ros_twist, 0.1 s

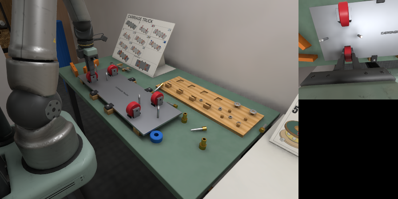R 315 339 53, 0 0 -100, 2 -100 0, 21. Base. Camera 27 -465 423, 53 65 -55, 78 -62 1

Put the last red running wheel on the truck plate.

twist: {linear: {x: 0.000, y: 0.000, z: 0.000}, angular: {x: 0.00, y: 0.00, z: 0.00}}
gripper: {position: 0.036}
cmd_vel: {linear: {x: 0.000, y: 0.000}, angular: {z: 0.00}}
